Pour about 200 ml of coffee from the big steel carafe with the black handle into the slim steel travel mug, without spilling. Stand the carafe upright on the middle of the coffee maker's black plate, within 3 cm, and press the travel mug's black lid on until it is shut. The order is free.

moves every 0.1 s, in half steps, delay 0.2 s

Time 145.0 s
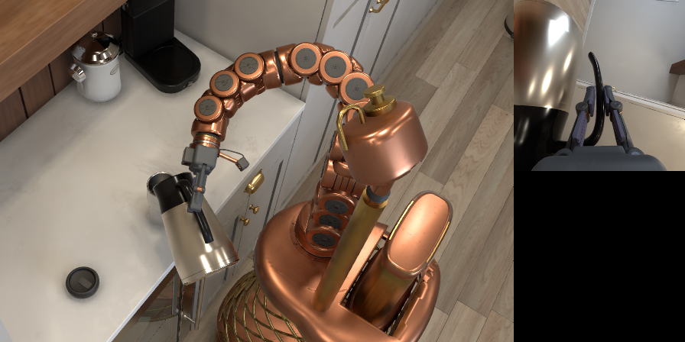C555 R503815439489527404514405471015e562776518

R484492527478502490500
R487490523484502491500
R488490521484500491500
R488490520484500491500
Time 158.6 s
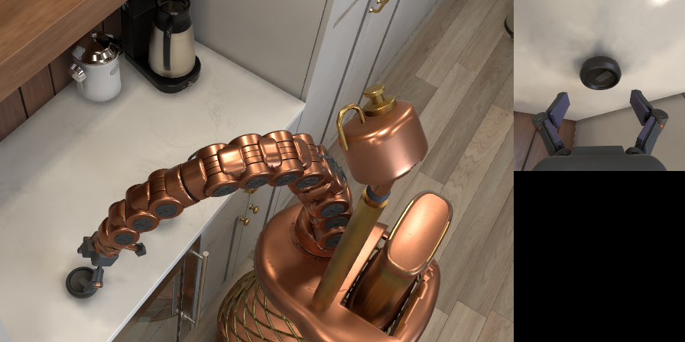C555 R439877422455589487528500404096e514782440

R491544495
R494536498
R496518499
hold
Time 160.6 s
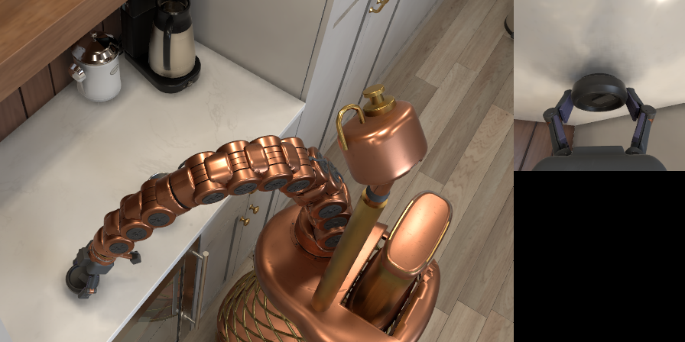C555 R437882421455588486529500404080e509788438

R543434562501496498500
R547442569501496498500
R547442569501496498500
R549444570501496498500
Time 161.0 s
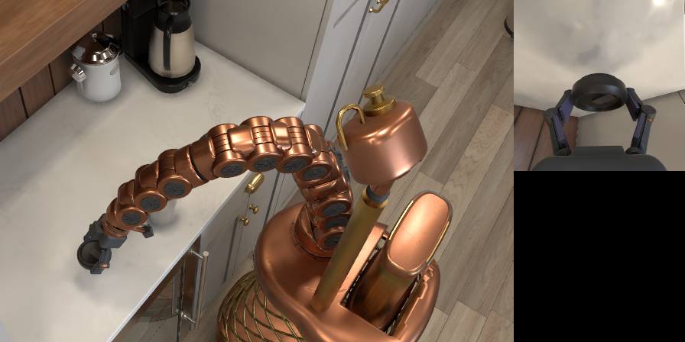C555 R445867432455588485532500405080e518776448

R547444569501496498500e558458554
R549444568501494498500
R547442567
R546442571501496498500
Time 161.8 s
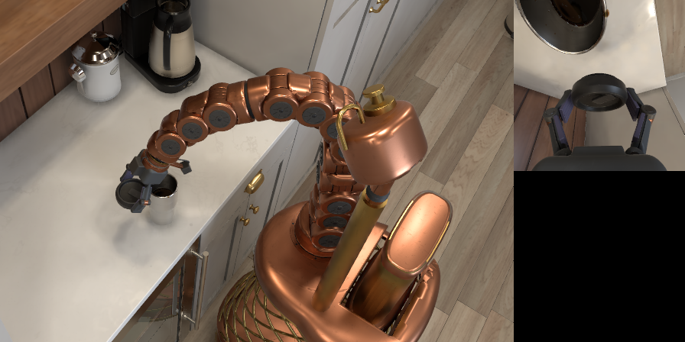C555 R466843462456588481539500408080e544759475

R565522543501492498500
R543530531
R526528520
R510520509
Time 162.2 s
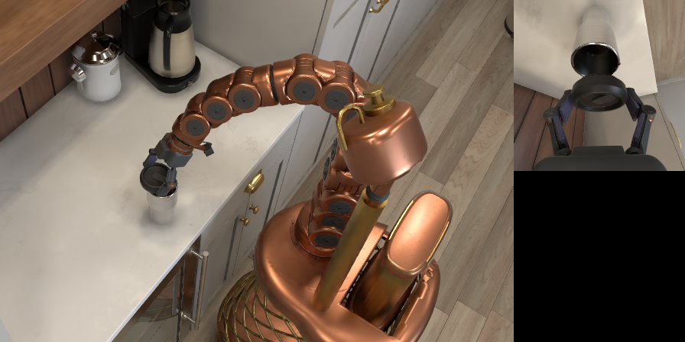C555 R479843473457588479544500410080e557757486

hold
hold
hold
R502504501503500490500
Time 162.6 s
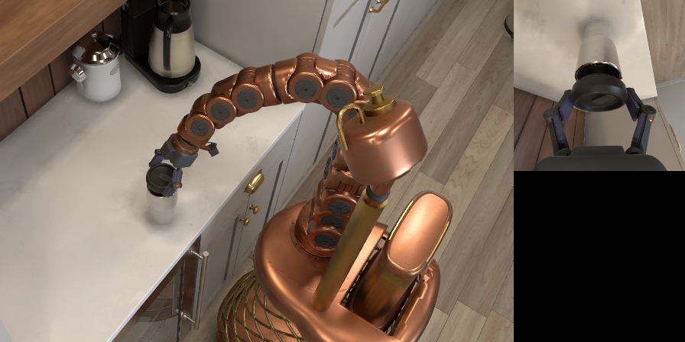C555 R481846474458588479544500410080e559759488

R504510501505500481500
R502514499507498481500
R500514500506500487500
R500512500
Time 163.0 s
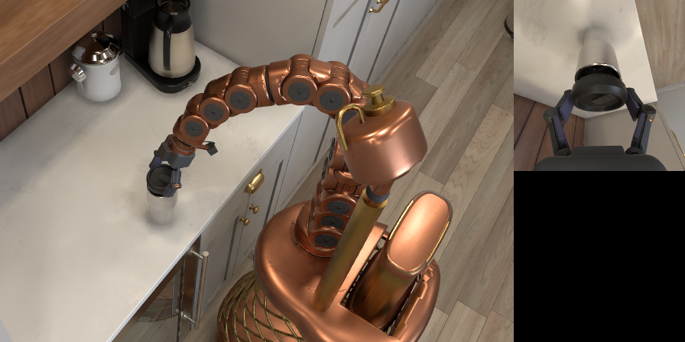C555 R482848474466592482544499410080e555758486

R500508500
R500504500
R498504499
R496504499
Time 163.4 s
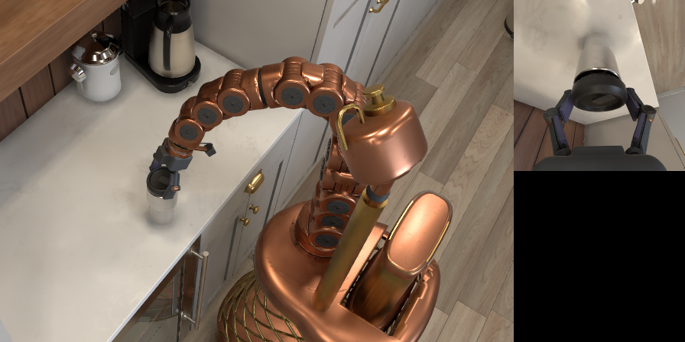C555 R482850474469594483544499410080e551758484

R496504499
R496502499499500502500
R499502498498500506500
R500502500495500509500
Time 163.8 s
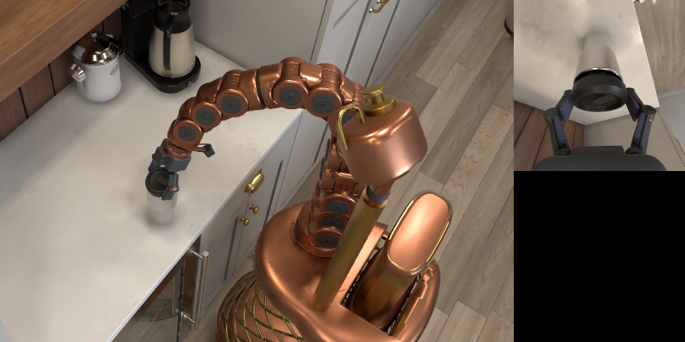C555 R481851474469594483544499410080e550759484

R500504500494500513500
R502504501494500515500
R506504502494500513500
R501502502496500507500
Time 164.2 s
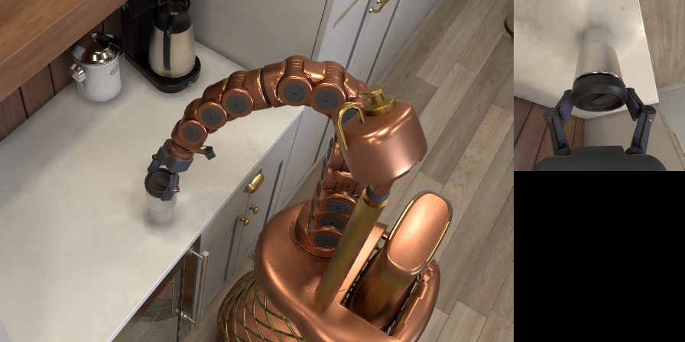C555 R481852474462590480544499410080e553760487

R502506501
R502510501
R502514499
R502520499
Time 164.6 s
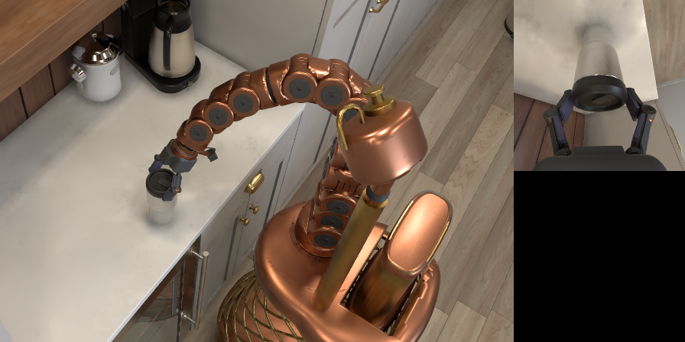C555 R481852474458588479544499410080e556761490

R502522499
R502524499
hold
hold
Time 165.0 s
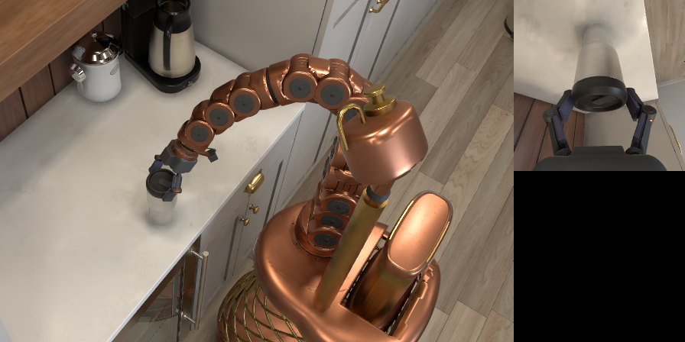C555 R481853474457588478544499410081e556762491

hold
hold
hold
R501508498
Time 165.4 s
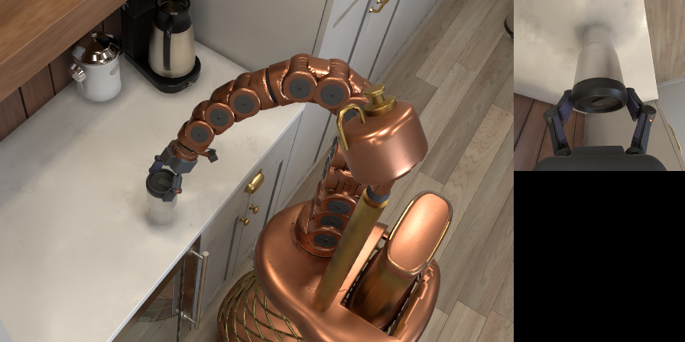C555 R481853474457588478544499410081e556762491

R501498498
R501492498
R500490500
hold
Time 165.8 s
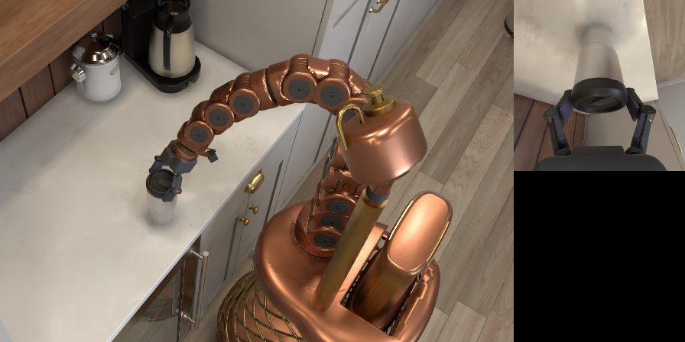C555 R481853474458588478544499410080e556762490

R502494501
hold
hold
hold
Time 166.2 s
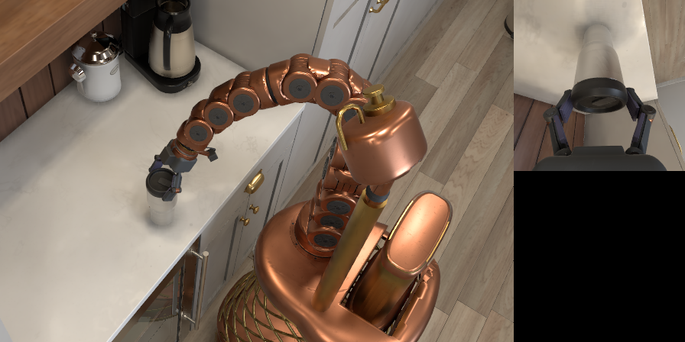C555 R481852474458588478544499410080e556761490

hold
hold
hold
R500502500
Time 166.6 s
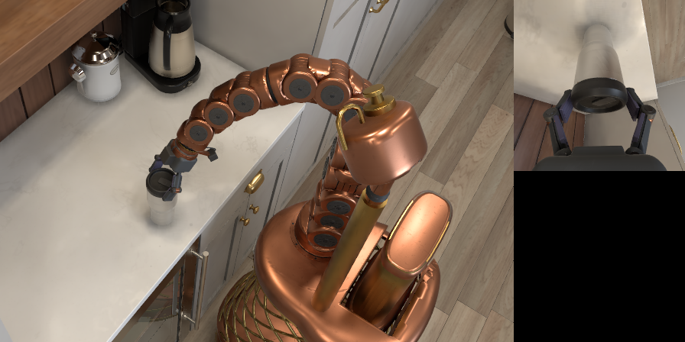C555 R481852474458588478544499410080e556761490

R500506500500500500516
hold
hold
hold
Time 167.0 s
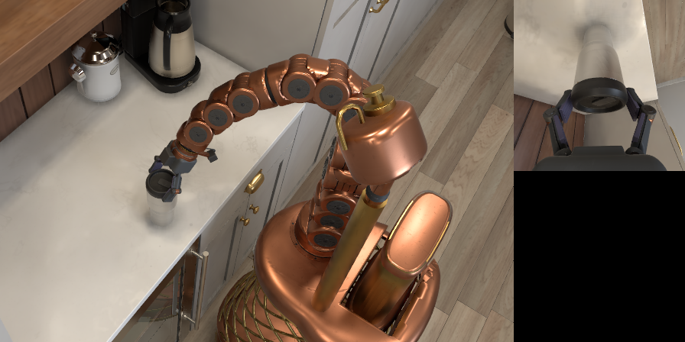C555 R481853474458588478544499410083e556762490

hold
hold
R502496501
R507478504
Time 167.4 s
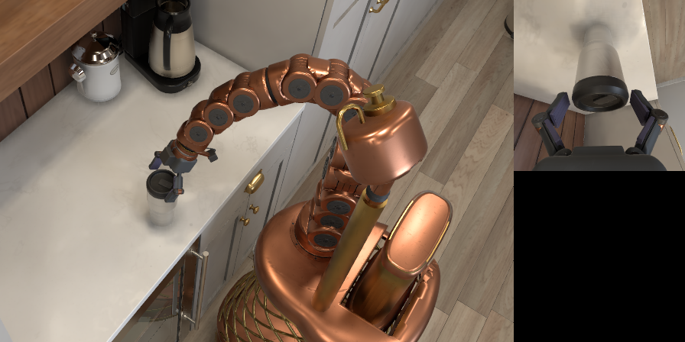C555 R481853474458588478544499410096e556761490

R518456509
R538444519
R554440528
R571448537
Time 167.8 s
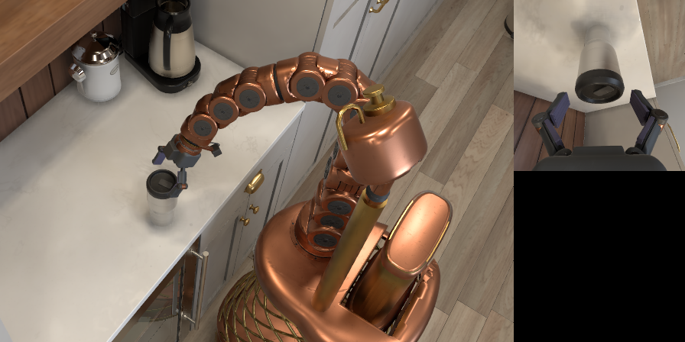C555 R484846475458588478544499410096e560759490

R576458540
R564470533
R545478523
R523492513
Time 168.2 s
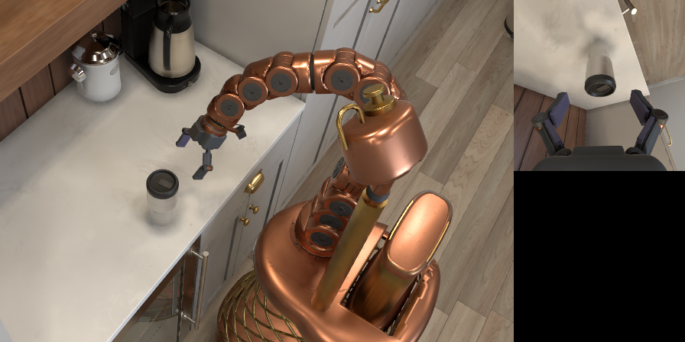C555 R499836483457588478544499410096e578756493

hold
R500500500
hold
hold
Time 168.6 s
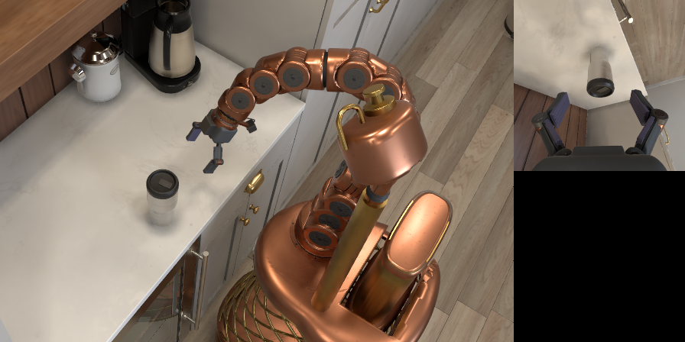C555 R504834485458588478544499410096e585755493

hold
hold
hold
hold
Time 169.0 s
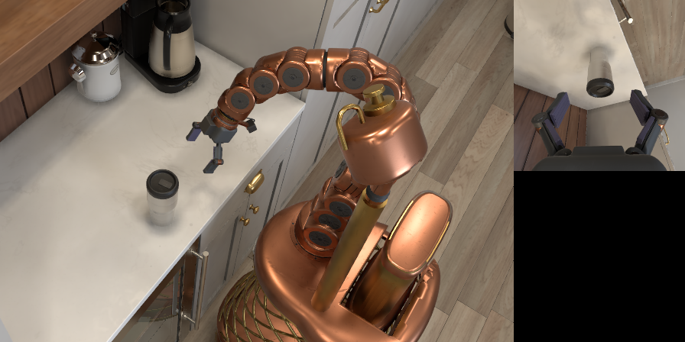C555 R504834485458588478544499410096e585755493

hold
hold
hold
hold
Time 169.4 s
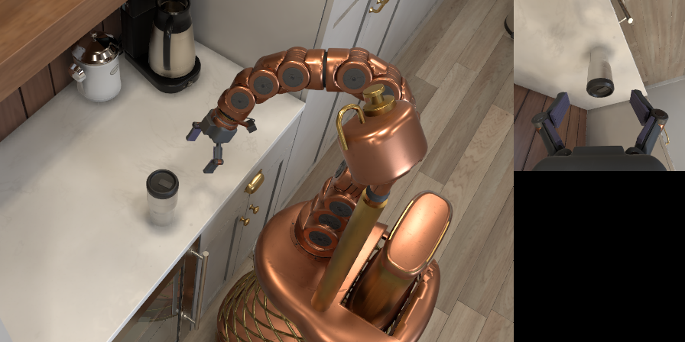C555 R504834485458588478544499410096e585755493

hold
hold
hold
hold
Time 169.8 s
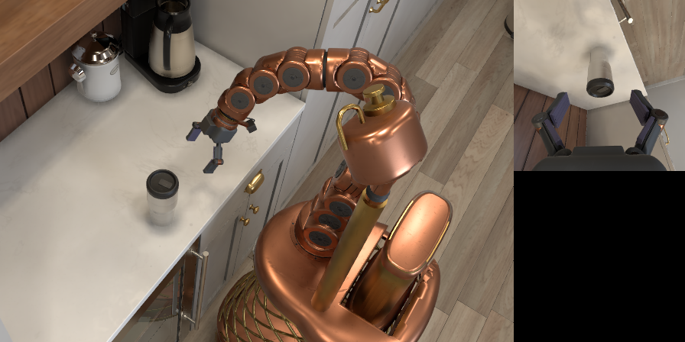C555 R504834485458588478544499410096e585755493

done
